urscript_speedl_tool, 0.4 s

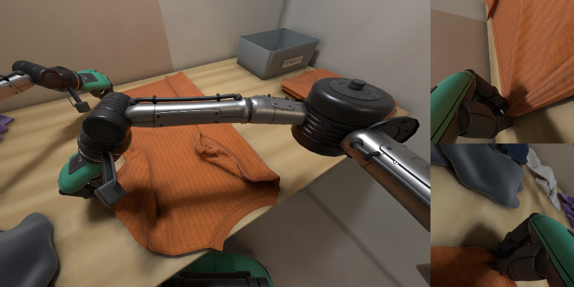R -254 331 123, -8 99 9, -92 -4 -39, 0, tips 15 40 126, 22 53 126, 3 51 127, -13 47 122, -27 49 110. L -438 330 505, -41 81 42, -64 7 -77, 0, tips 15 -39 125, 21 -54 126, 4 -50 126, -13 -48 122, -27 -49 109. Base. Head 0 34. Camera 348, 0 78 62, 100 0 0

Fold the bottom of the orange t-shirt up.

speedl(in_tool([0.001, -0.001, -0.001, 0.00, 0.00, 0.00]), a=5) # right
rq_move(255) # right
set_thumb([0.015, 0.088, -0.061]) # right
set_index([-0.005, -0.050, -0.028]) # right
set_middle([0.002, -0.027, -0.016]) # right
set_ring([0.000, 0.000, 0.000]) # right
set_little([0.000, 0.000, 0.000]) # right
speedl(in_tool([-0.001, -0.001, -0.001, 0.00, 0.00, 0.00]), a=5) # left
rq_move(255) # left
set_thumb([0.017, -0.104, -0.068]) # left
set_index([-0.006, 0.058, -0.031]) # left
set_middle([0.002, 0.029, -0.018]) # left
set_ring([0.000, 0.000, 0.000]) # left
set_little([0.000, 0.000, 0.000]) # left
set_base([0.000, 0.000, 0.000])
set_head([0.00, 0.00])
